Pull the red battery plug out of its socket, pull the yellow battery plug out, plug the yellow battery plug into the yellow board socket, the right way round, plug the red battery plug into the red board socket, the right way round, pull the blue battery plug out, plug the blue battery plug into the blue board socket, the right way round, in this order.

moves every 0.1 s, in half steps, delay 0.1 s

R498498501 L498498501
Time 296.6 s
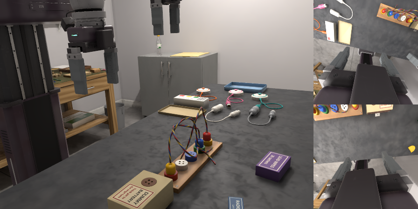C517 R465533395500600500450500413094e443411407 L508508455500600500450500414094e479393480

L498500501
L498504501
Re495502503 L498510501e500512500
R498496501e491504505 L498516501e498520501
Re490504506 L498520501e498524501
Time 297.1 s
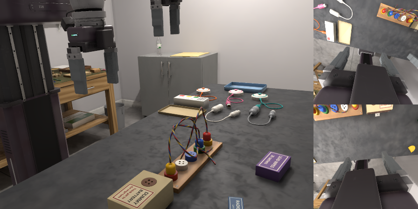C517 R465533395500600500450500413094e443411407 L508510455500600500450500414094e479394480

Re490504506 L498522501e500526500
Re488508507 L499528503e500532500
R499498503e486510508 L499534503e500536500
Re484510509 L497536502e502538499
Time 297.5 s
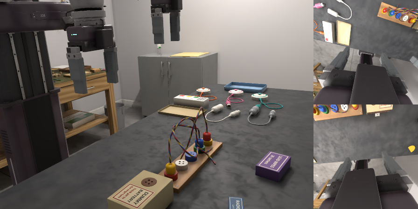C517 R465533395500600500450500413094e440412409 L508515455500600500450500414094e479400480

Re484510509 L497538502e503538498
Re486510508 L498540501e505540497
Re486512508 L498540501e505540497
Re486512508 L498536501e503538498
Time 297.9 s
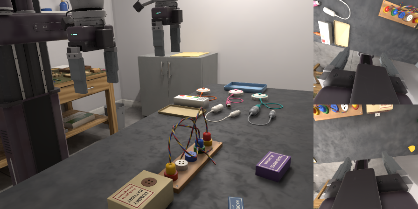C517 R465533396500600500450500413094e436414411 L508524455500600501450500414094e479409480

Re486512508 L498532501e500534500
Re486514508 L499528503e500532500
Re486514508 L499528503e500532500
Re486514508 L498530501e502532499
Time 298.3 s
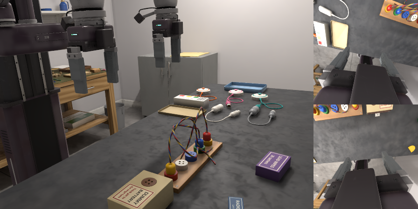C517 R465533395500600500450500413094e433416413 L508532455500600501450500414094e479416480

Re488514507 L498528501e500532500
R498500501e488514507 L498528501e500530500
Re488514507 L498526501e501530502
Re488516507 L498522501e498526501
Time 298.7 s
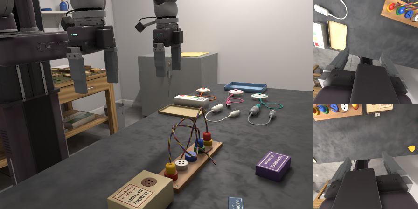C517 R465533396500600500450500413094e429419415 L508539455500600500450500414094e479423480

Re488516507 L498516501e496524505
R498500501e491512505 L497512502e497516502
Re497506502 L498506501e500508500
hold
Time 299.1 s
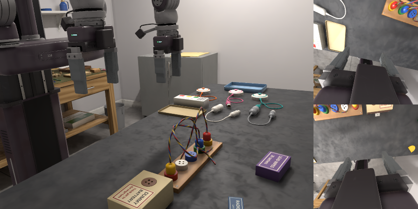C517 R465533395500600500450500413094e427422416 L508543455500600501450500414094e478428481

hold
hold
hold
R522506510499512498462 L506498531500492500500
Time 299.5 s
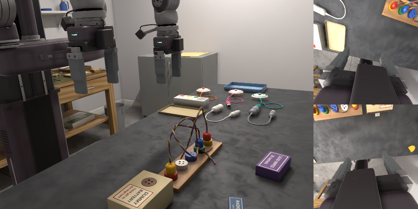C517 R465533395499600500450500413094e427422416 L508543455500600500450500414094e479428480

R549514520499526498500 L515498558500484500500
R574518528499536498500 L517500562500482500500
R589522534501544497500 L513500550500486500500
R595526535501548497500 L507500528500492500500
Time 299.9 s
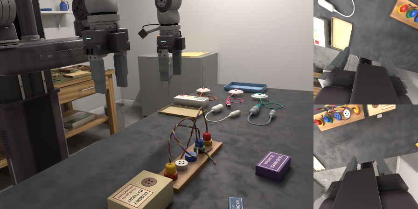C517 R475536399500600499436500423056e433426417 L511543464500600500458500409094e481427485

R596526534500548496500
R595526535501548495500 L497498502
R595526535501550495500
R595526535501550495500
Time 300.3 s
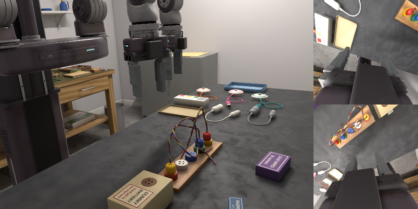C517 R496541406501600499413500451056e447436420 L512543467500600500461500408094e481426487

R595526535501548495500
R595524535502546496500
R591524533502546496500
R573520527501538495500
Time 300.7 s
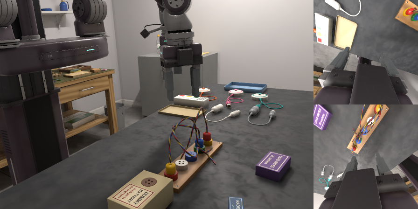C517 R517547413502600499401502486056e459451424 L512543467500600500461500408094e481426488

R552514518500526496500
R527506510500514496500
hold
hold
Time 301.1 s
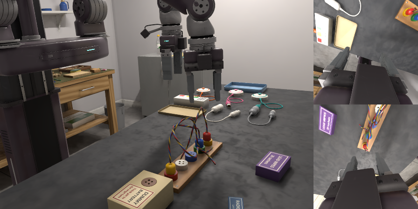C517 R529551418503600499400503507056e465463426 L512543467500600500461500408094e481426488

hold
hold
hold
hold
R496496500
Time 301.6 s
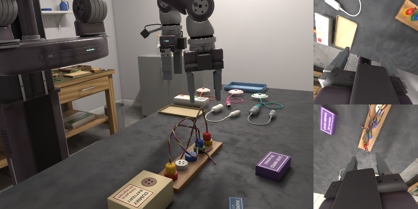C517 R529551417504600499400504507056e465463426 L512543467499600500461500408094e481426488

hold
hold
L497498499
hold
R499504498500512500500
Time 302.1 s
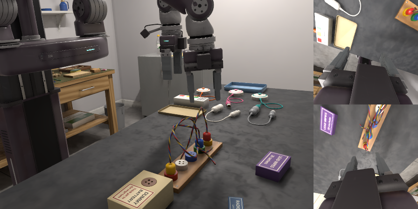C517 R529551418504600499400504507056e465462426 L512543467499600500461500408094e481426487

R502512499503534501500
R502530499504542500500
R499552498505532501500
R497568499505518501468
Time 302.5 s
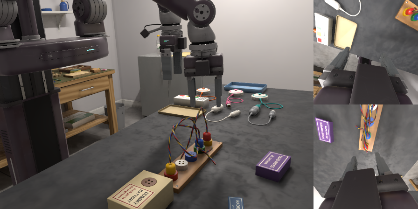C517 R530556417504600500404503529056e466466425 L512543467500600500461500408094e481426487

R498578501504506500500
R497574502
R497564502502500499500
R498548501
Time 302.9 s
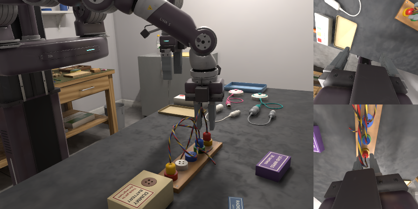C517 R530572417502600503406501535024e468480424 L512543467500600500461500408094e481426487

R497532499
R496522500
hold
hold
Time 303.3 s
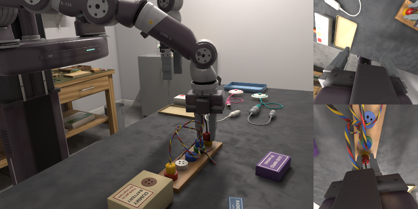C517 R530578417503600503406502535024e468488424 L512543467499600500461500408094e481426487

hold
hold
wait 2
R497498502500500500476
hold
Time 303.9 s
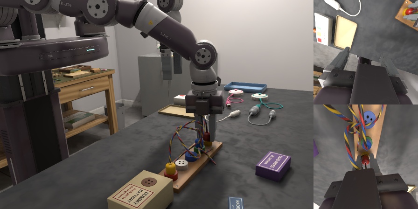C517 R530578417503600503406502535025e468488424 L512543467499600500461500408094e481426487

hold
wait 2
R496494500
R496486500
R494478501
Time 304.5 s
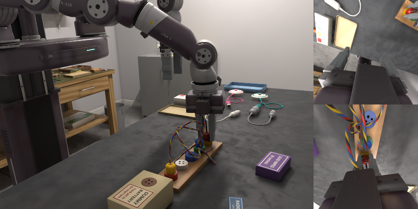C517 R530578417503600503406502535021e468488424 L512543467499600500461500408094e481426488

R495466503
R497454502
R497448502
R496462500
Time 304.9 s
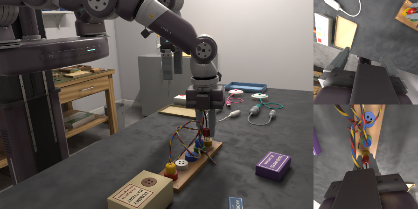C517 R530573417503600503406502535021e468483424 L512543467499600500461500408094e481426488

R497472499
R499484498
L497498499
hold
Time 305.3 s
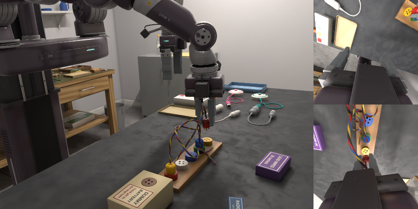C517 R530567417503600503406502535021e467478424 L512543467499600500461500408094e481426487

R496496500
L498498501
hold
R496498500500498500500
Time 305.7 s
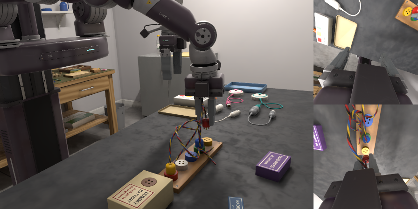C517 R530567417503600503406502535021e467477424 L512543467499600500461500408094e481426488

R479496503499490498500
R461492504495476496500
R450488497494448494500
R445488486493422495500
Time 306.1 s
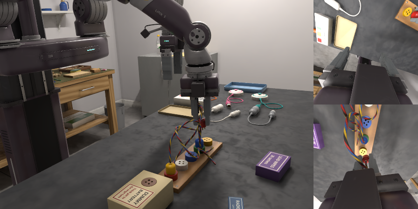C517 R526567418505600502404504526021e466471425 L512543467499600500461500408094e481426488

R452490470492410493500
R463494457490408494500
R473496446488408495500
R485498442486406496500
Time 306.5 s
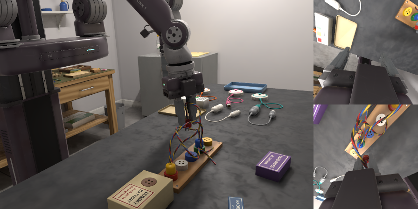C517 R516565412509600500408509462021e461460422 L512543467499600500461500408094e481426488

R501504446486406496500
R520508451486412496500
R528520461488442495500
R531530473492474493500
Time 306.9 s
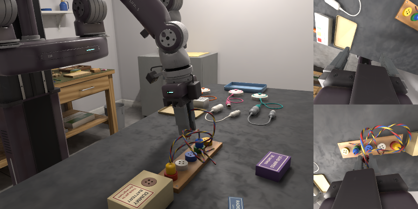C517 R517566400512599499454505411021e460462415 L512543467500600500461500408094e481426488

R521530485494490494500
R510522494496498493500
R502512499
hold
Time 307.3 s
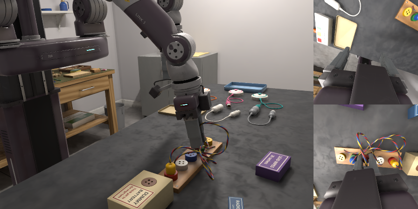C517 R522572396517599496466502406021e462470413 L512543467499600500461500408094e481426488

hold
hold
hold
R489498504500504500500
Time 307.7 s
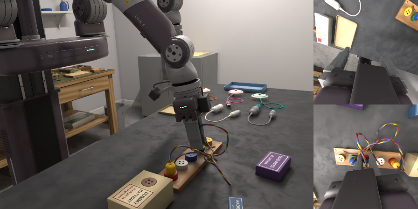C517 R522573396517598496465502406021e462470413 L512543467499600500461500408094e481426488

R479500508500508500500
R479500508500506500500
R483500507
R489500504
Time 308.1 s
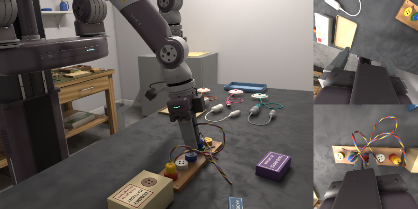C517 R518573397517598495462502408021e461468414 L512543467499600500461500408094e481426488

R497502502
R498506501500496500500
R498508501500494500500
R497506499500506500500
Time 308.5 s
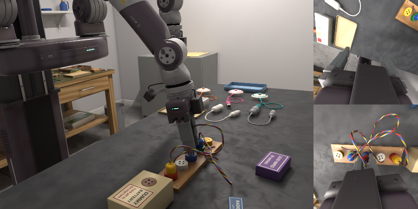C517 R518575398517598496463502407021e461468414 L512543467499600500461500408094e481426487

R500508500502516499500
R498510501502508499500
R498510501500494500500
R498508501500492500500
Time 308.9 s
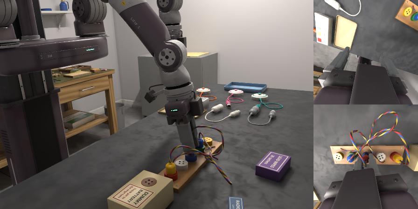C517 R518576397517598495459503409021e461469414 L512543467500600500461500408094e481426487

hold
hold
R498506501500500500515
hold
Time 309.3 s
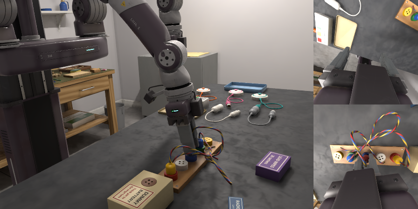C517 R518576397517598496461503408021e461470414 L512543467500600500461500408094e481426487

hold
hold
hold
hold
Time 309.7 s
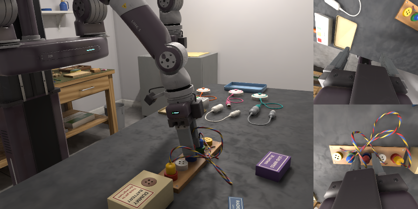C517 R518577398517598496461503408036e461470414 L512543467499600500461500408094e481426488

hold
hold
R497472499500500504500
R496442500502500508500
R495416503502500508500
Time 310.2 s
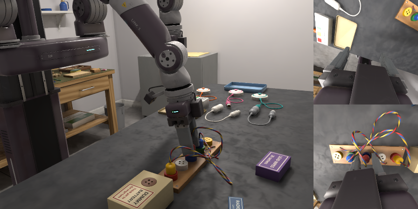C517 R518575397516599496461502408036e461469414 L512543467499600500461500408094e481426488

R495400499501494509520
R483404480497460511500
R469420458495426512500
R454454437495408512500
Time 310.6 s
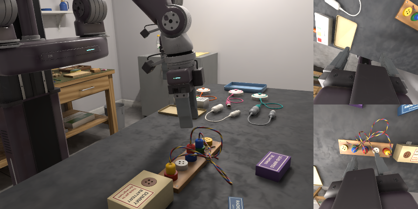C517 R516555396510599497473500404056e458456414 L512543467499600500461500408094e481426488

R444488424498406513500
R451502431500420512500
R464502449499442510500
R478500474499470505500
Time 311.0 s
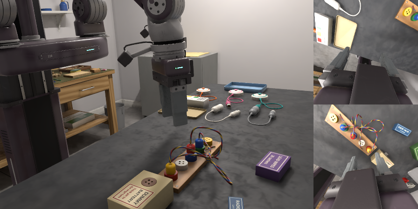C517 R506550382503600500538499407056e453452406 L512543467499600500461500408094e481426488

R492498493499490503500
hold
hold
hold
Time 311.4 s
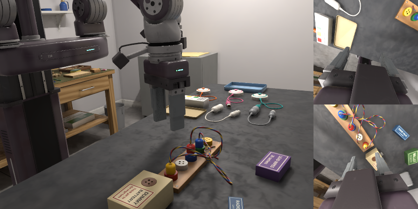C517 R503551378500600500550500414056e453453404 L512543467500600500461500408094e481426488

hold
R498504501500530500500
R498510501500560500500
R498518501500578500500
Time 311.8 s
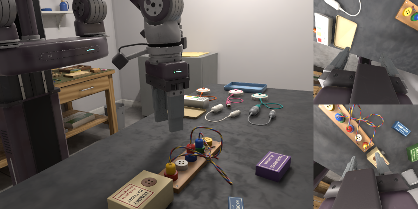C517 R503551378500600500536500407056e453453404 L512543467500600500461500408094e481426488

R498530501500580500478
R498562501500552500500
R498588501499518498480
R497590499499502498500
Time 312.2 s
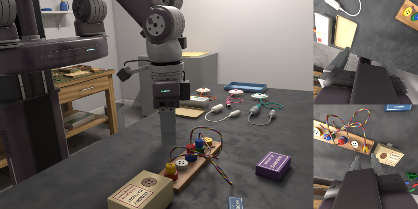C517 R503562378499600500491500400025e455459403 L512543467500600500461500408094e481426488

R497574499
R498552501
R498532501
R498514501
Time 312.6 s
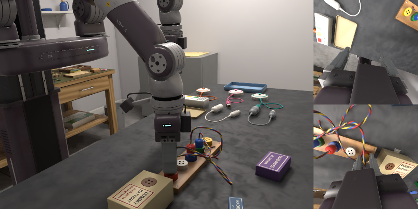C517 R503577378499600500491500400024e457472401 L512543467500600500461500408094e481426488

hold
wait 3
R499498503
R499498503500500500476
hold
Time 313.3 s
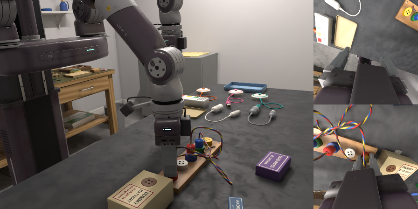C517 R504578378500600500491500400024e458474401 L512543467499600500461500408094e481426488

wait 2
R498496501
R498492501
R498486501
R498476501
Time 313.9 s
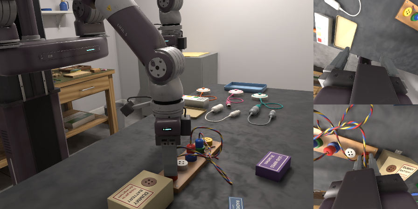C517 R504578378500600500491500400021e458474401 L512543467499600500461500408094e481426488

R498466501
R498456501
R497458502
R497466502
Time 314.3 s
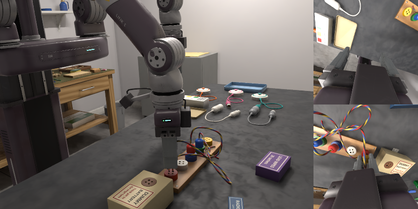C517 R504572378500600500491500400021e457469402 L512543467500600500461500408094e481426488

R500470500
R498482501
hold
hold
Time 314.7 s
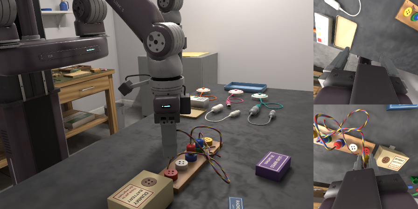C517 R504567378500600500491500400021e456464402 L512543467499600500461500408094e481426487

hold
hold
hold
R500478504500478500500
R505458513499454498500
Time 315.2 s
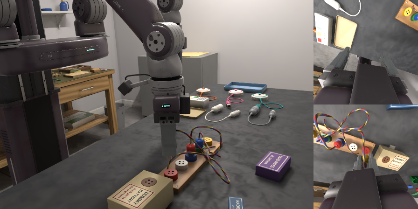C517 R503567378500600500491500400021e456464402 L512543467499600500461500408094e481426488

R516454532499436498500
R526462552498424501500
R535476563497416499500
R539490570497414499500
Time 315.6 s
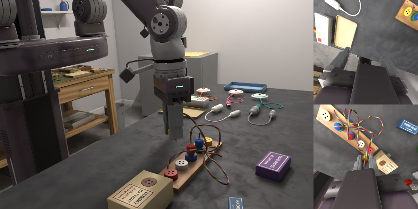C517 R507558384501600499536499407021e456458407 L512543467500600500461500408094e481426488

R539498575497414499500
R539498575498412501500
R538498573498412501500
R538498573497414499500
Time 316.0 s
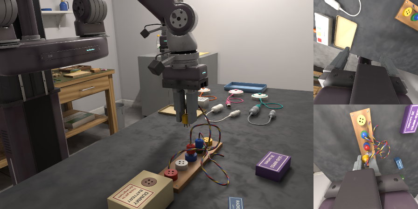C517 R516557400501600498586498449021e461460416 L512543467500600500461500408094e481426487

R537504571497414499500
R536512569497414499500
R529534557498414501500
R522552542498418501500
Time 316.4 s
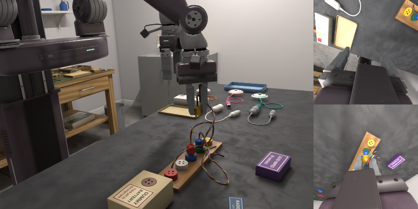C517 R525559416502600497599499513021e465465426 L512543467500600500461500408094e481426487

R513560522499440498500
R501556506498468497500
R497542499498486497500
R496526498
